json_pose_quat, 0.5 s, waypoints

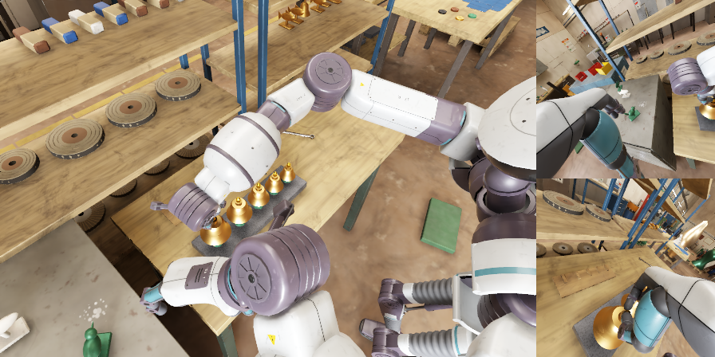R 752 101 178, 0 1 -100, 8 -100 -1, 0, tips 24 42 133, 27 70 136, 9 54 82. L 593 399 437, 0 -1 -100, -97 -24 0, 119, tips 21 14 152, 30 -130 154, 6 -130 154. Base. Camera 445 544 992, 20 -61 -77, -94 -34 3
{"right": {"position": [0.752, 0.101, 0.178], "rotation": [0.004, -0.999, -0.041, -0.002], "gripper": 0.000, "thumb": [0.024, 0.042, 0.133], "index": [0.027, 0.070, 0.136], "middle": [0.009, 0.054, 0.082]}, "left": {"position": [0.593, 0.399, 0.437], "rotation": [0.002, 0.789, -0.615, 0.003], "gripper": 0.119, "thumb": [0.021, 0.014, 0.152], "index": [0.030, -0.130, 0.154], "middle": [0.006, -0.130, 0.154]}, "base": [0.000, 0.000, 0.000]}

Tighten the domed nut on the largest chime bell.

{"right": {"position": [0.750, 0.104, 0.177], "rotation": [-0.001, -0.882, 0.471, 0.000], "thumb": [0.025, 0.051, 0.129], "index": [0.029, 0.060, 0.131], "middle": [0.009, 0.055, 0.078]}, "left": {"rotation": [0.002, 0.789, -0.615, 0.004]}}
